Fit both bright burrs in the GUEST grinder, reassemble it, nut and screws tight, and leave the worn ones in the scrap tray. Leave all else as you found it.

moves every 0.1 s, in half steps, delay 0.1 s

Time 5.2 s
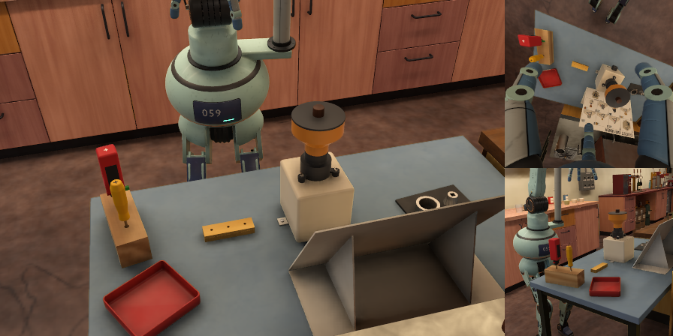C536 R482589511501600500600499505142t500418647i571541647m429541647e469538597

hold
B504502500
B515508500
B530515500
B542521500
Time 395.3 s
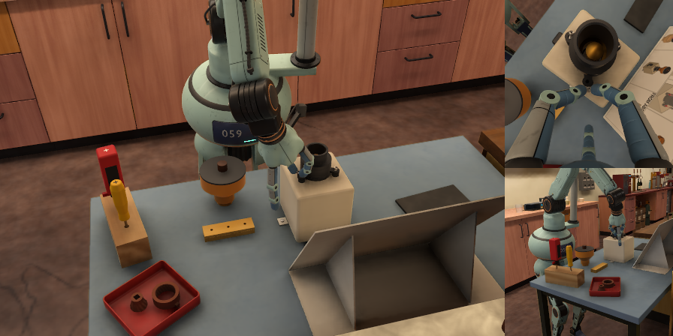C536 R521671482534589530534519408059t500487647i512505648m426543646e490559531

R501502506509514504500
R500502503506508502500
hold
hold
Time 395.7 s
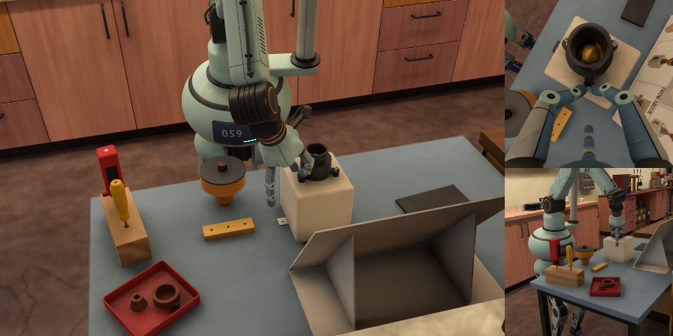C536 R521671483534588533527524407059t500487647i512505648m426543646e490560530

hold
R504498505
R507498507
R507498507
R506500505
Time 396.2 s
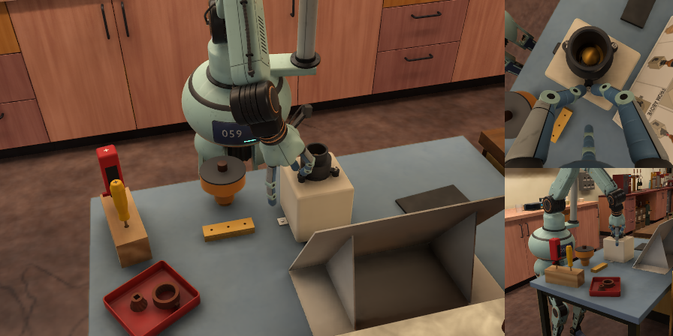C536 R522671484534588533527524407059t500487647i512505648m426543646e491559531

hold
R502502501
R500504500
R500506500
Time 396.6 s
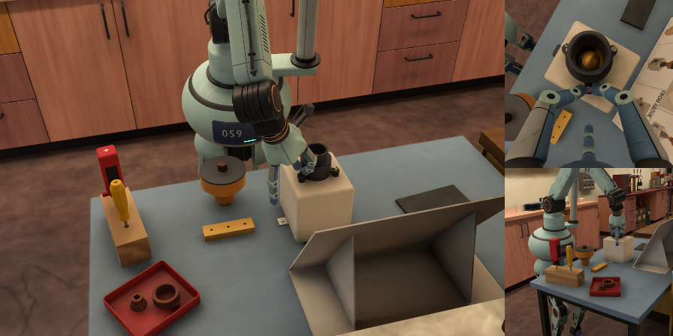C536 R523671485534588532527524407059t500487647i512505648m426543646e491560531

R500506500
hold
hold
hold
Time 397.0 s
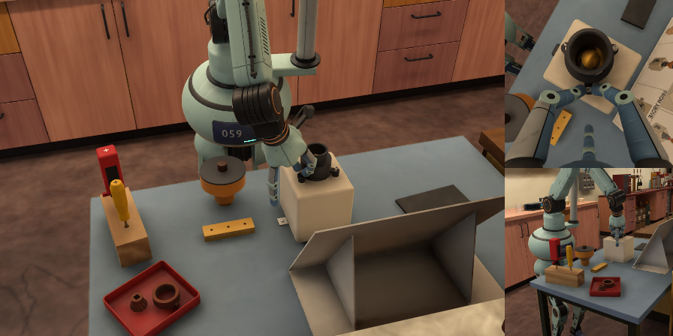C536 R523672485534588533527524407059t500487647i512505648m426543646e491560530

hold
R500502500
hold
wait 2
Rt500497500i502501500
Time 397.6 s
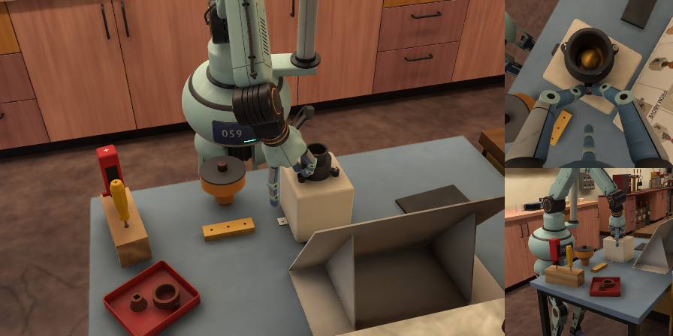C536 R523672485534588533527524407059t500487647i512505648m426543646e491560530

hold
hold
Rt500497500i502501500
Rt500496500i502502500
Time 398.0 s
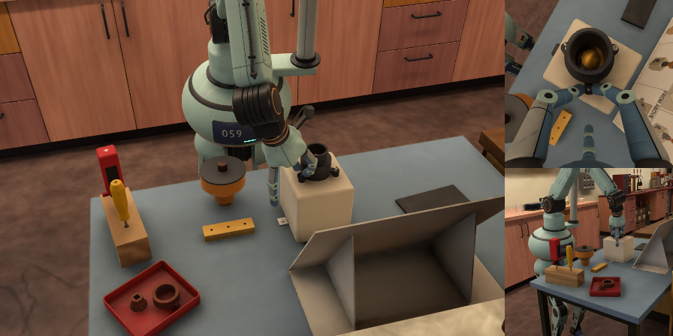C536 R523672485534588533527524407062t500484647i514506648m426543646e491560530

Rt500497500
Ri502502500
Ri502502500
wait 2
Rt500504500
Ri500501499
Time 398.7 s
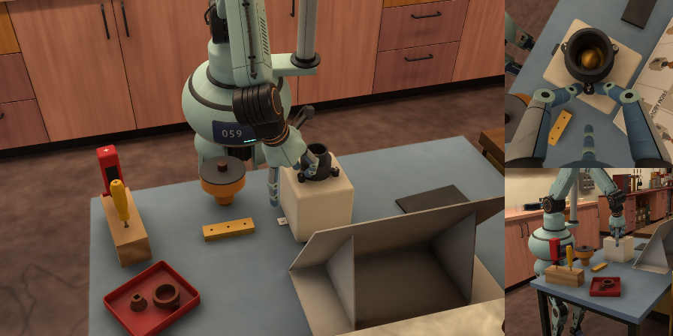C536 R523672485534588533527524407067t500481647i517509648m426543646e491560530

hold
Ri500500499
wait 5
Ri498499500
hold
Ri498499500
Ri498499500
hold
hold
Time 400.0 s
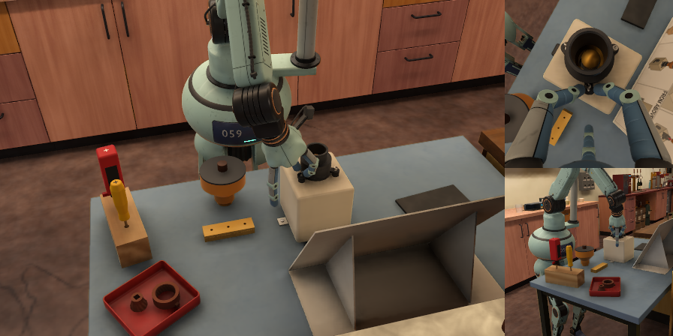C536 R523672485534588533527524407062t500485647i514508647m426543646e491560530

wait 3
R499500502
R498502503
R499504504
hold
R500502503
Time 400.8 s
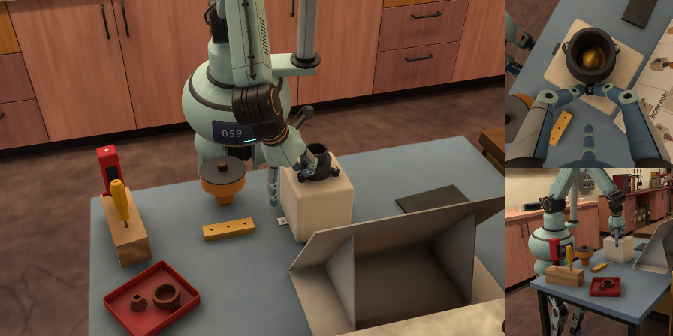C536 R522672485534588533527524407062t500485647i513508647m426543646e491560530

R502502501
R502502501
hold
hold
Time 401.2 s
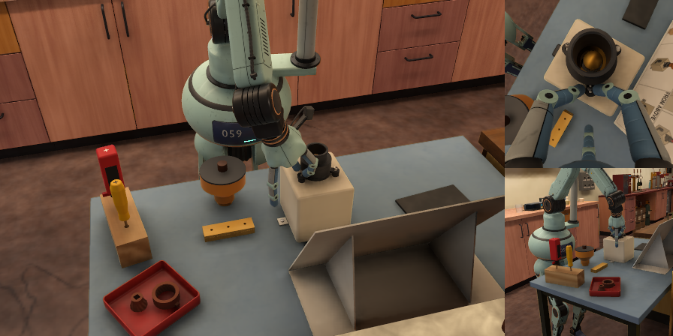C536 R523673486534588533527524407062t500485647i513508647m426543646e491560530

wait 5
R500500500498502499500
R500500500497504498500
R499500502497506498500
R500502503497508498500
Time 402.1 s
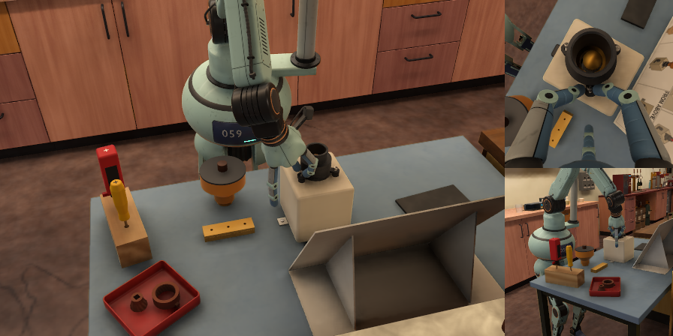C536 R523673486536588530525522406062t500485647i513508647m426543646e490559531

R500502503497510498500
R499500502497508498500
R499500502497506498500
hold
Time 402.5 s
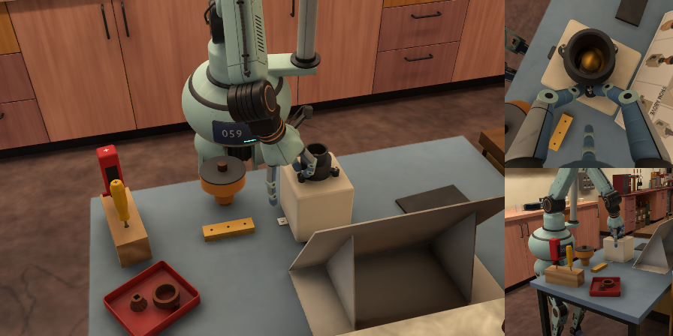C536 R523673486539588526520519404062t500485647i513508647m426543646e490557533

hold
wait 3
Rt500503500
hold
Rt500503500
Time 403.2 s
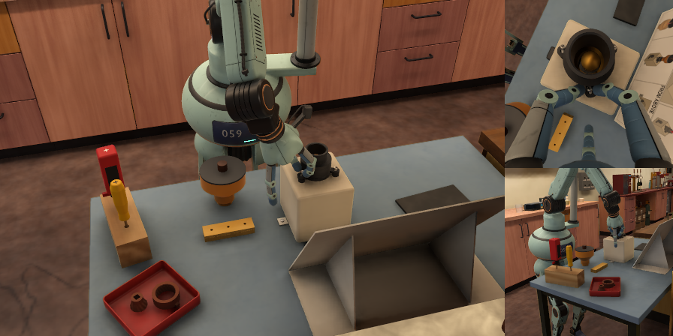C536 R523673486540588525519519404061t500486647i513508647m426543646e490557533

Rt500503500
hold
Rt500502500
hold
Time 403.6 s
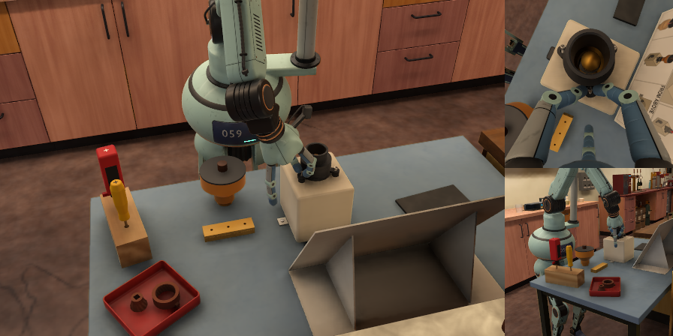C536 R523673486540588525519519404059t500489647i513508647m426543646e490557533

Rt500502499
Rt500503499
hold
hold
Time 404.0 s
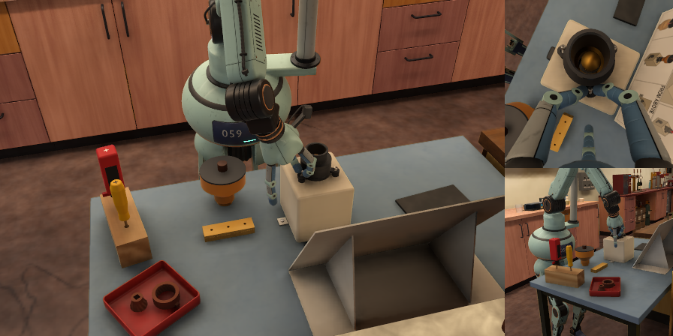C536 R523673486540588525519519404058t500491647i513508647m426543646e490557533

Rt500501500i500499500
Rt500499500
Rt500498500i499498500
Rt500497500
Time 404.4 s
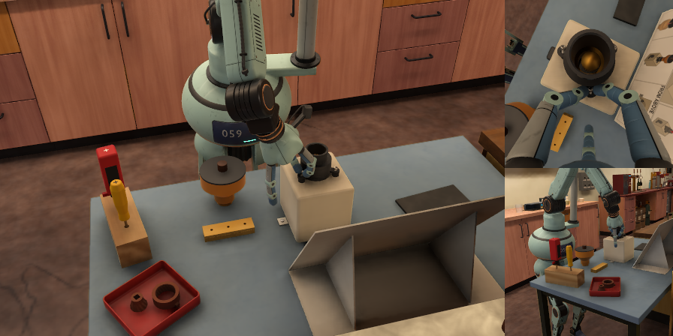C536 R523673486540588525519519404058t500490647i514508647m426543646e490557533

hold
Rt500500501i498499499
Rt500501500
Rt500502500i499501499
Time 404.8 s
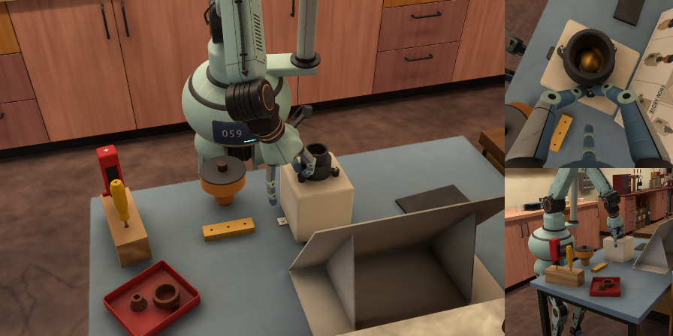C536 R523673486540588525519519404059t500488647i513507647m426543646e490557533

Rt500502499i500502499
Rt500503499i501502500
R498500499t500503498i502502500
Rt500503499i502500501
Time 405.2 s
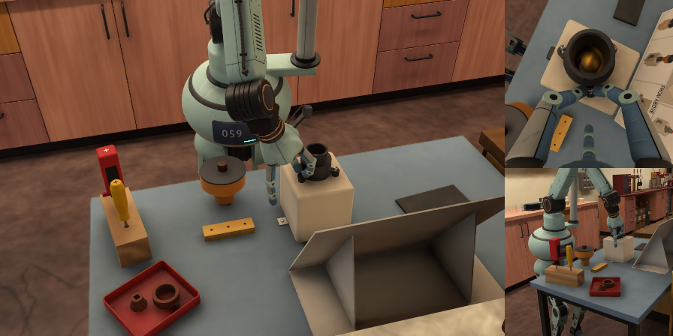C536 R523673486540588525519519404058t500490647i513509646m426543646e489557533

R500498497t500502499i501499500
R500498497t500500501i500499500
R498500499t500497502i499499500
R498500499t500495502
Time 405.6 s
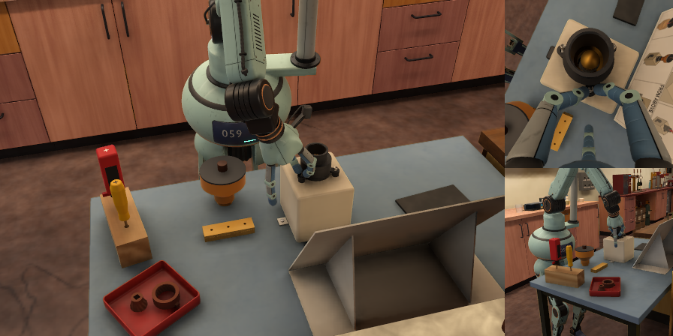C536 R522673486540588525519519404058t500492646i515509647m426543646e489557533

R498500499t500495502i499499500
R498500499t500497500
R498500499t500501499
R498500499t500503498
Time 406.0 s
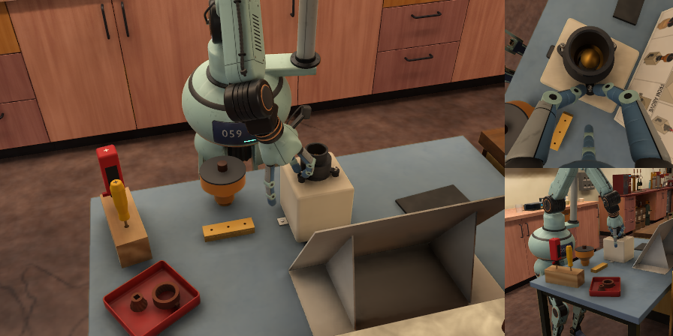C536 R522673485540588525519519404060t500487648i514508647m426543646e489558533

Rt500503499
hold
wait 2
R498498499
R498494499
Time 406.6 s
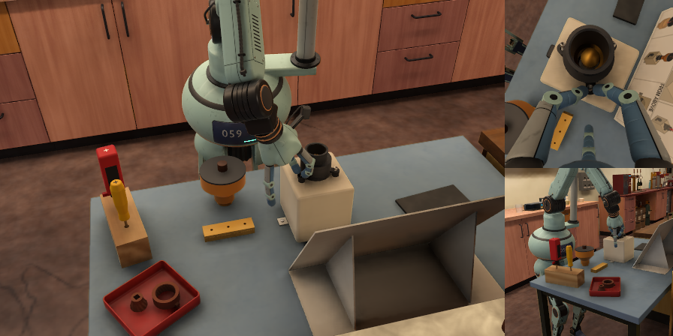C536 R522673485540588525519519404058t500490647i513508646m426543646e489558533

R498492496
R498490496
R497488498
R498492499
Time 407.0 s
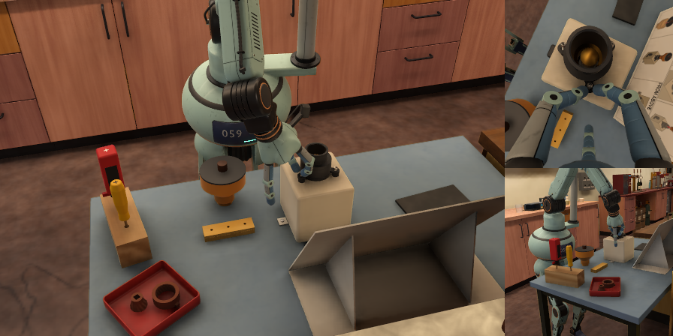C536 R521671485540588525519519404058t500490647i513508646m426543646e489557533

hold
hold
R498494499499496502500t500488501i514508500m523487505
R496486495496492505500t500472500i523513500m535480502
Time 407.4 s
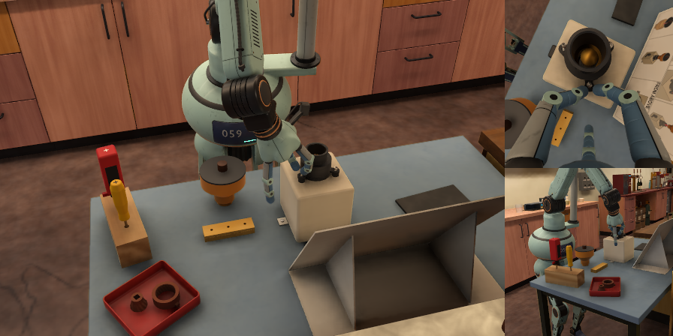C536 R521670484540588525519519404058t500490647i514508647m426543646e489557534

R496480492496486509500
R496474492495480511500t500479499m521488496
R499472492492478511500
R501472496492474511500t500495500
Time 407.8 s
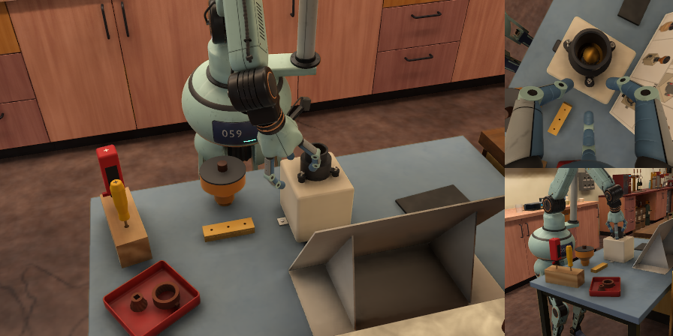C536 R520665483531592526530517406067t500461647i535520647m461522647e491555536

R506476499493472510500
R507478500493472510500
R509478504493472510500
R509480504491472509500
